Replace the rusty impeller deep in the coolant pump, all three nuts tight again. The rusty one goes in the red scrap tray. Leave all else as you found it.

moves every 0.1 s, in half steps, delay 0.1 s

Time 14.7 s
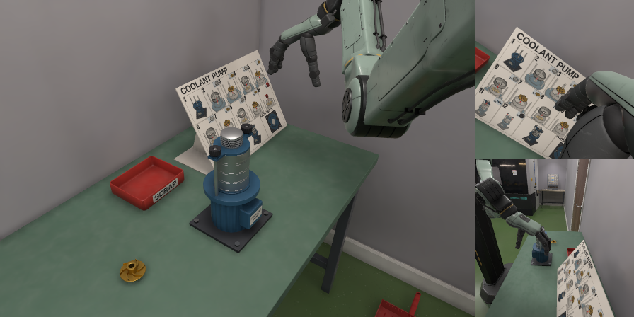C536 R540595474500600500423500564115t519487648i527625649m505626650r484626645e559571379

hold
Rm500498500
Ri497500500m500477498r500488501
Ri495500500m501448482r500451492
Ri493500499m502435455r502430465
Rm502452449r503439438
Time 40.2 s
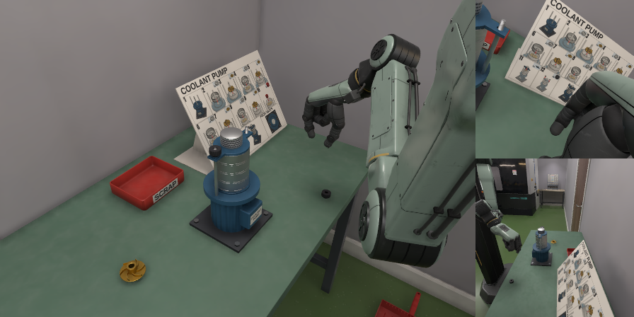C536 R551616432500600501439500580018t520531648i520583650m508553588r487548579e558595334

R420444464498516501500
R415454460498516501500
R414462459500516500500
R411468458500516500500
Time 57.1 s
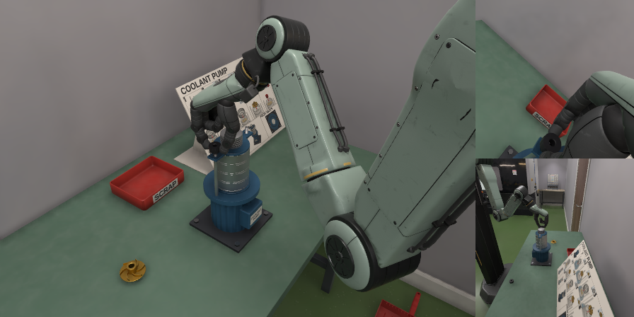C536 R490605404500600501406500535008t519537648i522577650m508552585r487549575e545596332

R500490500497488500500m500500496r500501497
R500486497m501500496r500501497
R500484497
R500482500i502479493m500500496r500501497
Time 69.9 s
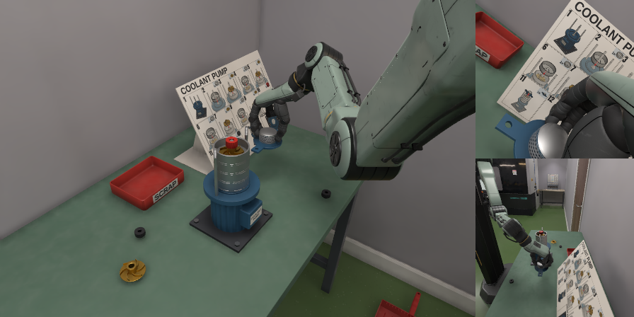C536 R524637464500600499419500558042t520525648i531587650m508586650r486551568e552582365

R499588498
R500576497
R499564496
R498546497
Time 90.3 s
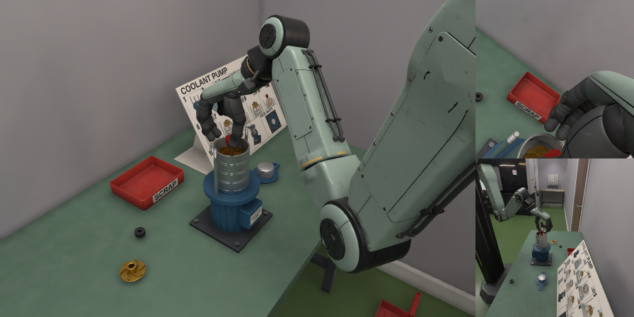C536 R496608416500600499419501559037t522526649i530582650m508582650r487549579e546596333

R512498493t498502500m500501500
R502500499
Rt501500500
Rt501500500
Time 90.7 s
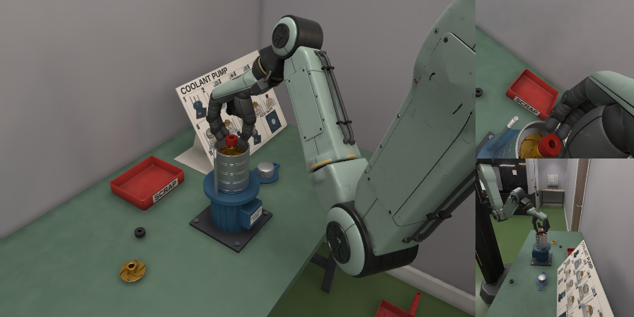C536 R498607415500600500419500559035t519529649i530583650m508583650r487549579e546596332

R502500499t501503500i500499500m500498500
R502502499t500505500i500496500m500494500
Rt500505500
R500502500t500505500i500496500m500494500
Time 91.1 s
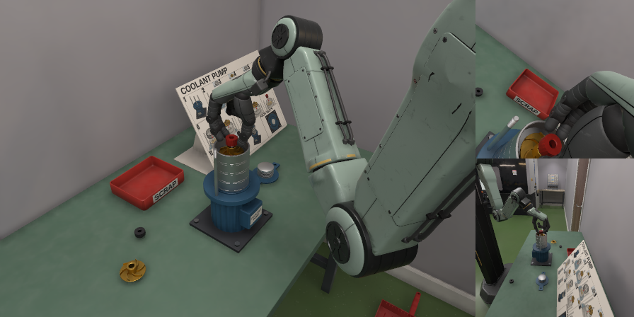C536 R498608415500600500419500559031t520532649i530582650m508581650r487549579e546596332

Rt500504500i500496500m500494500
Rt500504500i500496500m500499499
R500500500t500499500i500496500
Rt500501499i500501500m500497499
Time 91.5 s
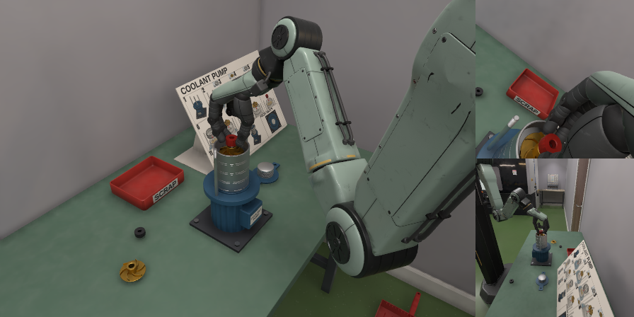C536 R498608415500600500419500559022t520535649i530577650m509577651r487549579e546596332

Rt500510497i500497499m499492498r500500499
R500498500t501518495i499494498m499490497r500500496
R500494500500494500500i499493498
R500494500500462500500i499493498m500490496r500500496
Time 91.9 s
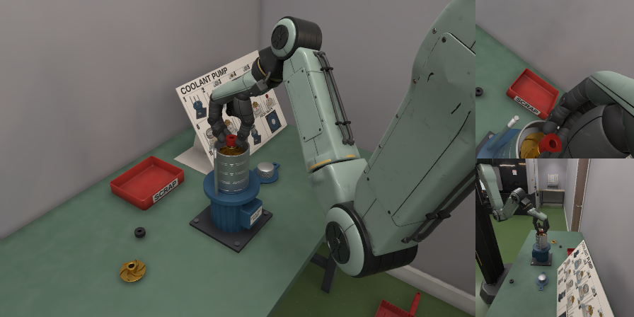C536 R498608415500600500419500558020t520537648i531576650m508576650r487549577e546596332

R500496500500432500500r500500497
R501494502500444500500t501518495i499493498r500500497
R501492502498476501500t501520494i499492498m499488496r500501497
R502490499t502522493i498491497m499487495r500501497
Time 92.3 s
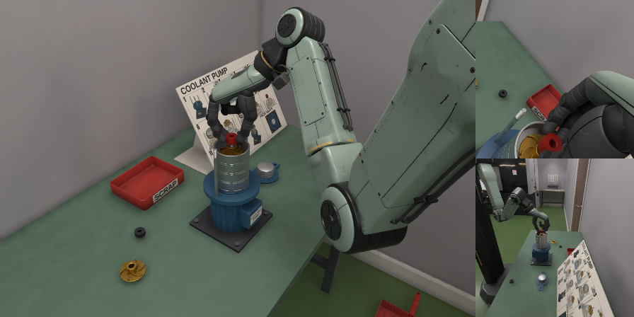C536 R498607415500600500403500526019t520537648i531575649m508576650r487549573e546594340

R500486497500500500500t501518495i499493498m499489496r500501497
R499484498t501515495i499494498m500491496r500501497
R498486501r500501497
R500490503r500501498
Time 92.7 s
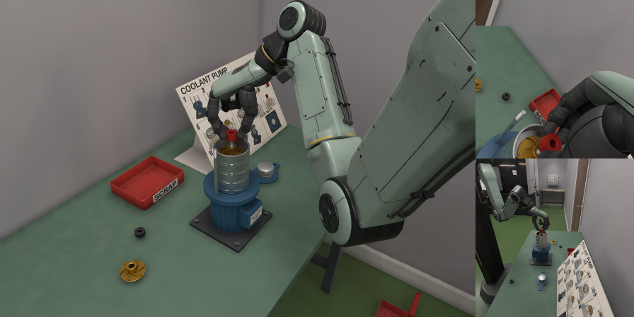C536 R498603415500600500403500524019t520537648i531575649m508575650r487550569e545593343

Rr500501499
hold
hold
R511488507500504500500
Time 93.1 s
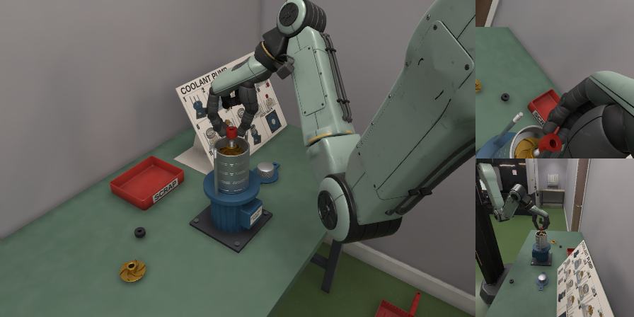C536 R499603415500600500403500524019t520537648i531575649m508575650r487552568e545593343

R524480517500508500500
R542486531500510500500
R558498541500510500500
R570506549500510500500
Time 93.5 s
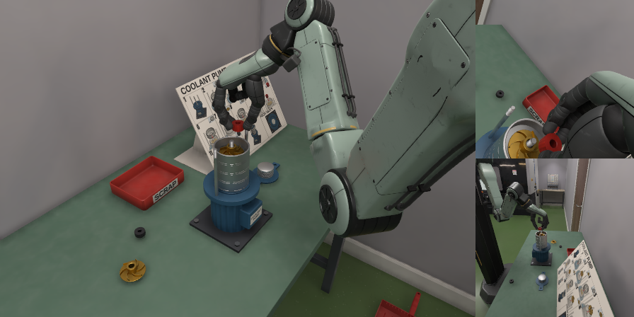C536 R504600419500600500404500529019t520537648i531575649m508575650r487552568e546592346

R578512553499510498500
R579520555499510498500t500516495i499493498
R577528556502508499500t500519495i498492498m500489496
R575540553502508499500t501521493i498491497
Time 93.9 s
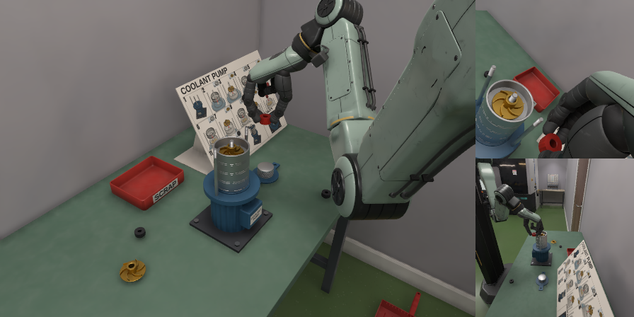C536 R520603431500600499407500536019t520537648i531575649m508575650r487552568e552590351

R570548549502510499500t501522493m500488495
R564558546502510499500
R558568541502510499500
R550578537502510499500
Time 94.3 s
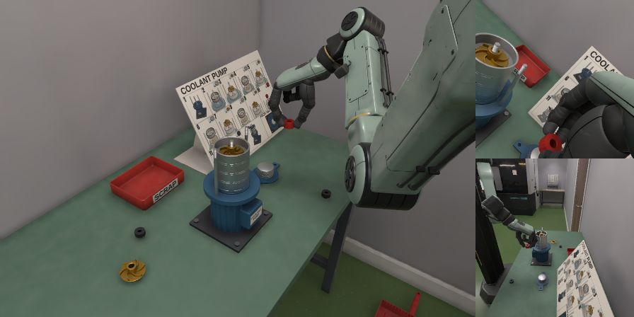C536 R536613442499600499409500542019t520537648i531575649m509576650r487552568e558588355

R542584531503510498500
R534588524503510498500
R526594517502510499500
R521598514502510499500
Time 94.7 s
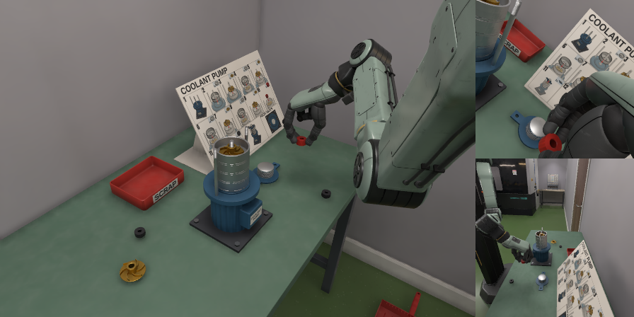C536 R547634449500600499413500550019t520537648i531575649m509576650r487552568e561587356

R514598512502510499500
R508594507503510498500
R504588502504508499500
R500576500503506500500
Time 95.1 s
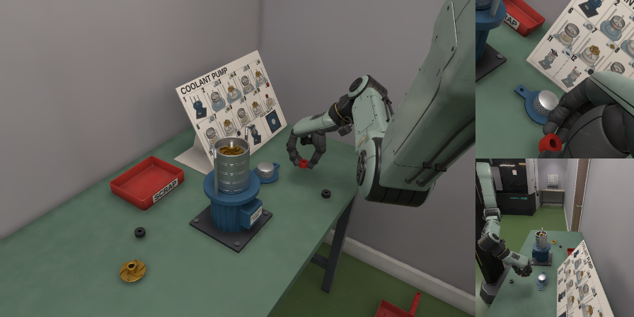C536 R550653452500600499417501555019t520537648i531575649m509576650r487552568e562587356

R497562500502506499500
R497544500
R499528498
R499514498
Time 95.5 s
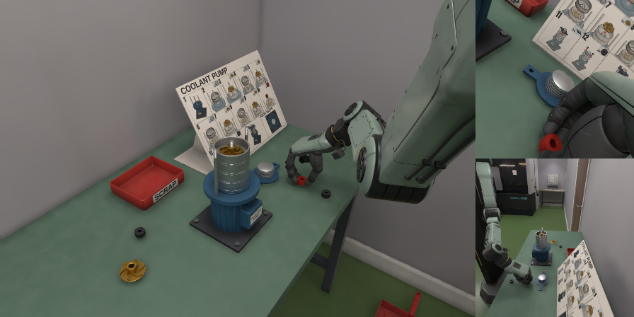C536 R550667452500600499419500559019t520537648i531575649m509576650r487552568e562586357

Rt501519495i499492498m499489496
Rt500515496i499494499m499491497
hold
Rt500511497i499495499m500493498
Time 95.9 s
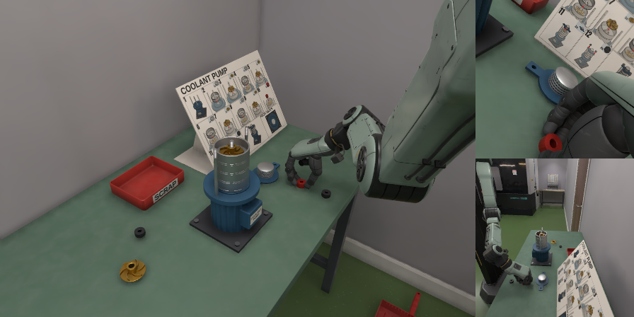C536 R550669452500600500419500559019t520537649i531575650m508576651r487552568e562586357

R498502501t500504499i500498499m500497499
Rt500499500i500500499m501500500
R500502500i500501500m500501500
Ri500501500
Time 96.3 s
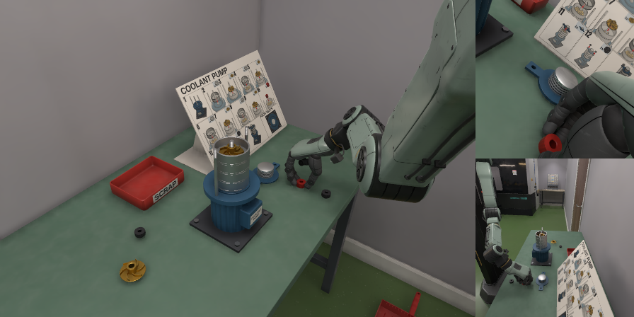C536 R550669452500600500419500559022t520535649i531576649m508576651r487552568e562586358

R500502500t500500499i500502500m500502500
R500500500t500498500i500503500m500504500
R500486500t500493500i500507500m500509500r500499503
R500468500t500490500i500510500m500512499r500499506
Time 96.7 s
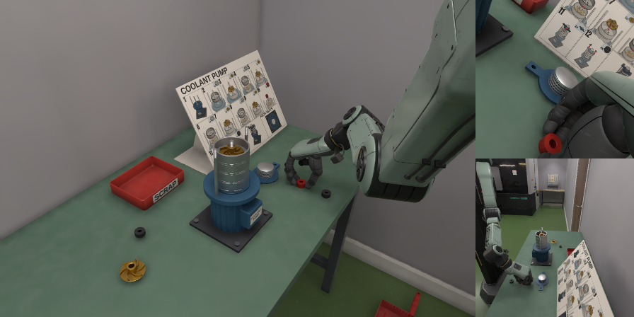C536 R550669452500600500419500559024t520534648i531578649m508578650r487552568e562586358

R500450500t500489500i500512500m500511499r500499506
R499436498t500489500i500512501m500509500r500499507
R495422497t500489500i500512500m500509500r500499506
R492412496t500489500i500511500m500510500r500498505
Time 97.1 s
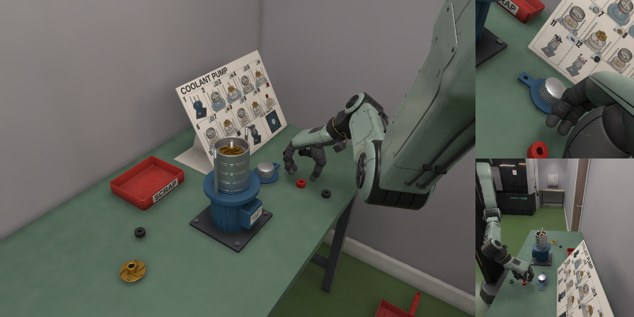C536 R550659452500600500419500559049t520523649i531591650m508591650r487550574e561588354

R488406491t500489500i500511500m500511500
R482404486t500489500i500511500m500511500
R476406483t500489500i500511500m500511500
R470408478t500490500i500509500m500509500
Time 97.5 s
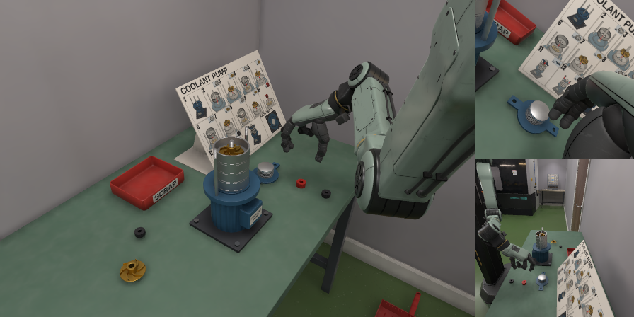C536 R547638450500600501419500559076t520509649i531605650m508604650r487548579e560589351

R461414473i500505500
R452420469i500501500
R445428462
R438434457
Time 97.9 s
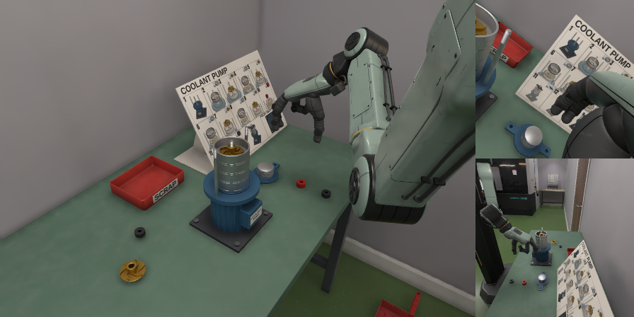C536 R539619444500600501419500559095t519499649i531613650m508613650r487548579e557590349

R432444452
R426456449
R422466447
R421474445
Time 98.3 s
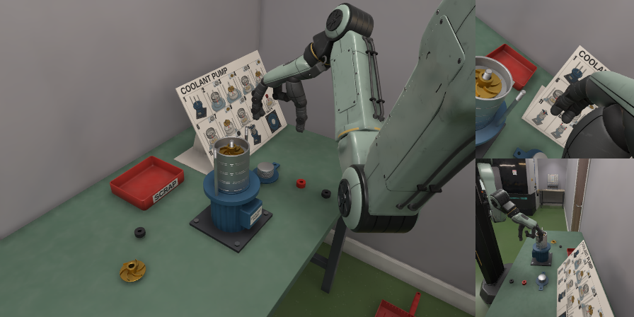C536 R524606433501600501419500559095t519499649i531613650m508613650r487548579e552592345

R420482444
R420490444
R428508447
R441524457
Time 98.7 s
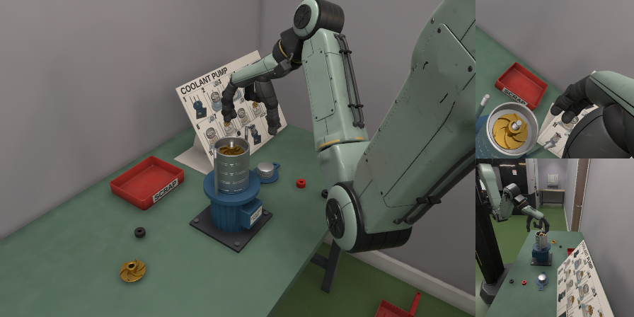C536 R507602421501600500419500559095t519499649i531613650m508613650r487548579e547594339

R466542476
R489554493
R500548500
R503534500
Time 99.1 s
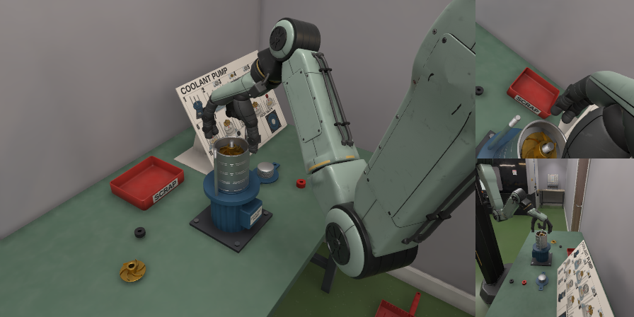C536 R498612415501600500419501559095t520499649i531613650m508613650r487548579e547596329

R503518500
hold
hold
hold
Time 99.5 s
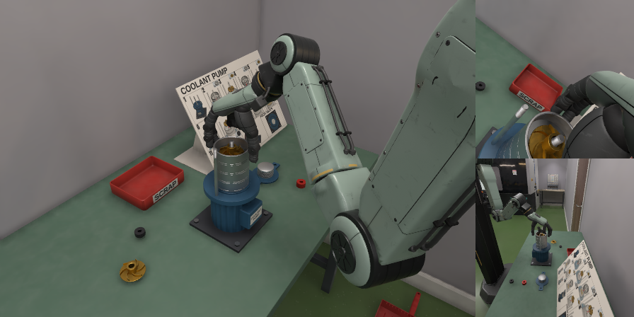C536 R499615415500600500419500559095t520499649i531613650m508613650r487548579e547597328

R498500501t500503500i500497500m500497500
Rt500505500i500496500m500495500
Ri500496500
Rt500505500i500496500m500495500
Rt500505500i500496500m500495500
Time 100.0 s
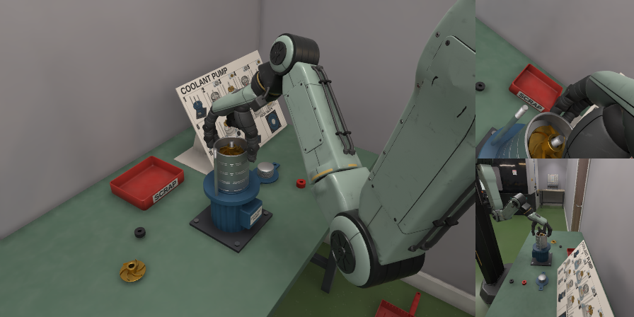C536 R498615415500600500419500559087t520503649i531609650m508609650r487548579e547597328

Ri500495500m500495500
Rt500504500i500495500m499500500
Rt500504500i499499500m500498500
Rt500514500i499495500m500493499r500501498
Rt501524499i499490500m500488498r500500496
R500496500t501526498i499487500m500487498
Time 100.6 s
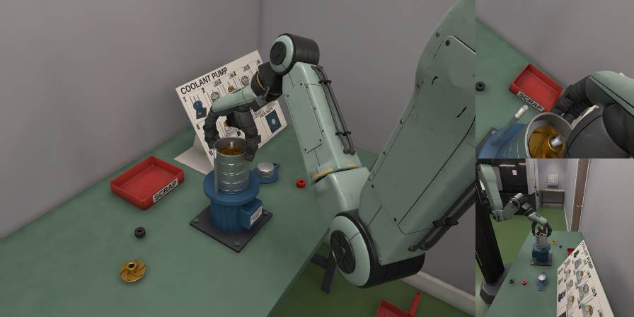C536 R498615415500600500419500559078t520508649i531605650m508605650r487549578e547597328

R500492500t501527498i499486500m500486498r500500497
R498484501r500500497
R500474500r500500497
R500462500m500486498r500501497
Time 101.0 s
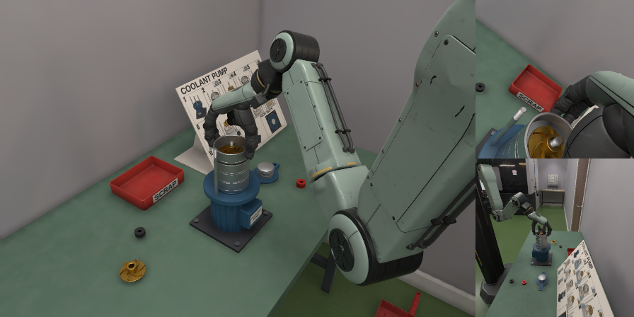C536 R498612415500600500419500559077t519509649i531605650m508605650r487548573e547596330

R500448500r500501497
R500446500
R500454500r500501497
R500472500
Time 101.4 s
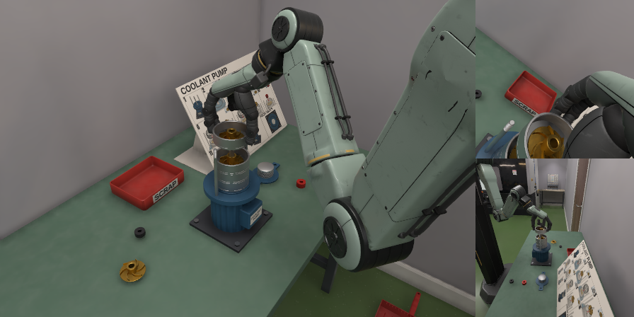C536 R498603415500600500419500559077t519509649i531604650m508604650r487550571e546595334

hold
Rr500501498
hold
R501496502
R512486509
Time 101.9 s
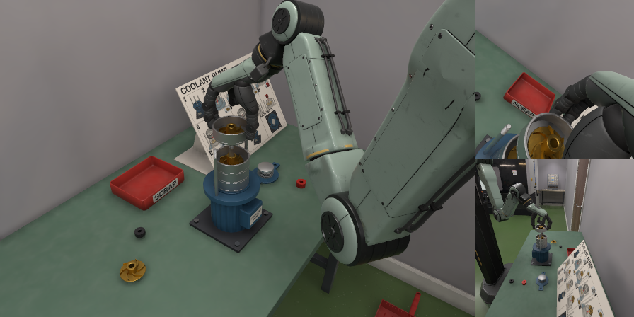C536 R498601415500600500419500559077t519509649i531604650m508604650r487551567e545595336

R526478517
R545482531
R562492543
R575500553
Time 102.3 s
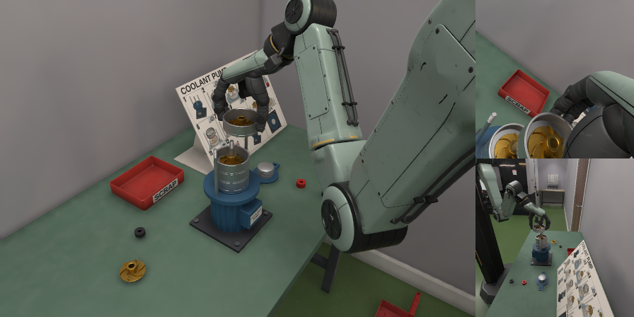C536 R508598422500600500419500559077t519509649i531604650m508604650r487551567e547593341

R581504558
R583508560
R583514560
R584518558
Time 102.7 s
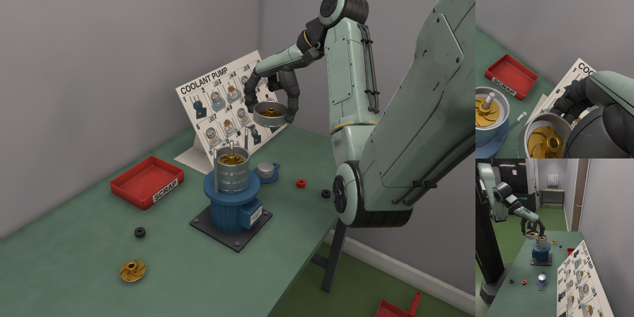C536 R524600434500600499419500558077t519509649i531604650m508604650r487551567e551591348

R581524558
R579532555
R576538555
R572546550
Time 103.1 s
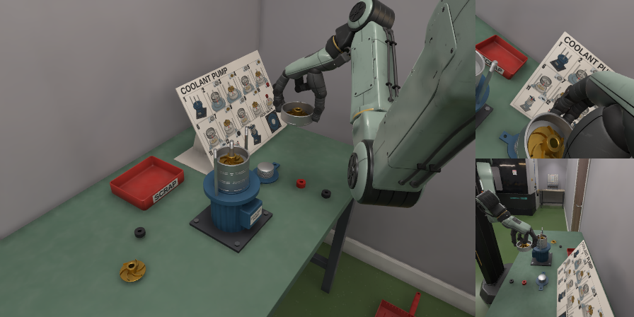C536 R544609448499600499419500558077t519509649i531604650m508604650r487551567e560586357

R568556548
R562566543
R554572539
R546582532
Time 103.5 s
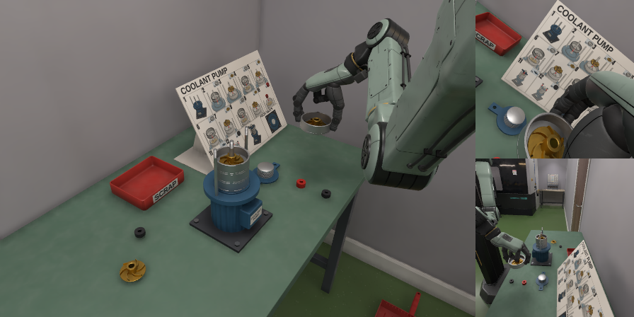C536 R557622457499600499419500558077t519508649i531604650m508604650r487551567e565584362

R537588527
R529592520
R522594515
R513590510
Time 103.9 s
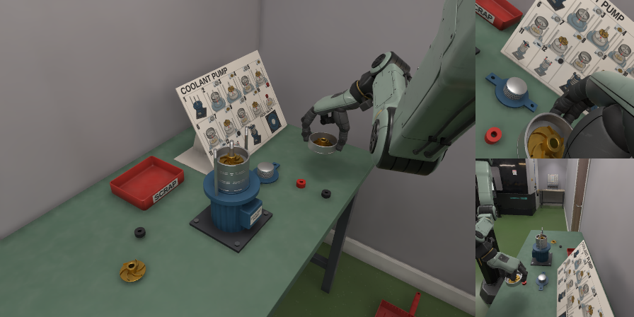C536 R565642463499600499419500558077t519508649i531604650m508604650r487551567e569580367

R507584505
R502572503
R500562500
R497546500
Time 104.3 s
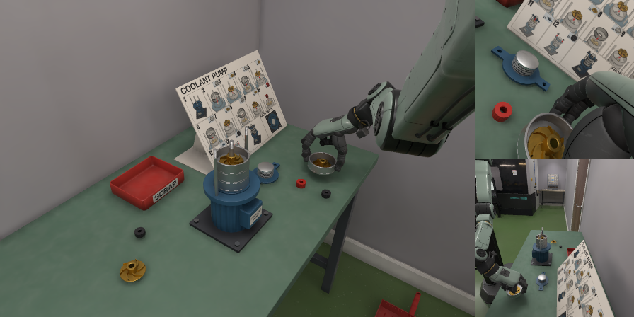C536 R567661464500600499419500559077t519508649i531604650m508604650r487551567e571575373

R497530500
R497514500
R498502501
hold
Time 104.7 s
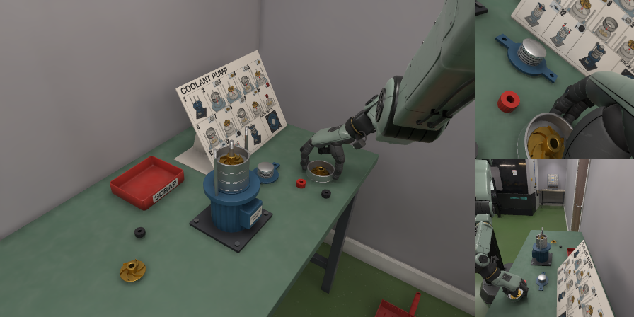C536 R567667464500600500419500559077t519508649i531604650m508604650r487551567e573571377

hold
R499500498t502523498i499489500m500488499
R499502498t501510500i500495500m500495500
Rt500499500i500501500m500501500
hold
